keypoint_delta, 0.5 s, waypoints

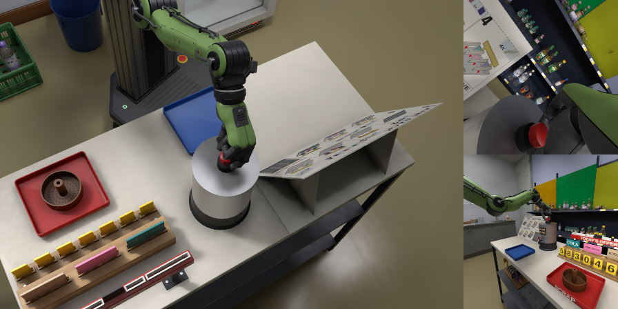R 76 946 505, -28 94 -19, 54 -1 -84, 23, tips 15 21 124, 15 74 125, 7 44 66, -10 42 57. Base. Camera 2058, 8 88 47, 100 -9 0

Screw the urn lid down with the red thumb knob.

R504535562472430363512430397t500500500i500500500m499500508r500498508 B500500501
